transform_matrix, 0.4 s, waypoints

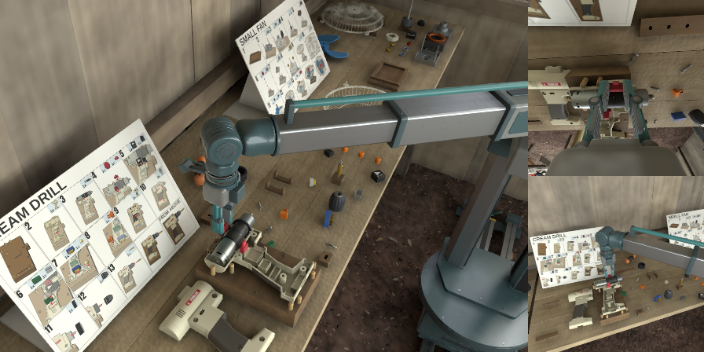R 703 -667 96, 0 0 -100, -100 1 0, 23. Base. Camera 1345 -275 920, -67 -31 -67, -46 89 5
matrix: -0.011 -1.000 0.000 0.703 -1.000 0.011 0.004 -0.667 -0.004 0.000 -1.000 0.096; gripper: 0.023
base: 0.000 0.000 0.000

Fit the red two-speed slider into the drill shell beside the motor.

matrix: -0.011 -1.000 0.000 0.703 -1.000 0.011 0.003 -0.667 -0.003 0.000 -1.000 0.089; gripper: 0.000
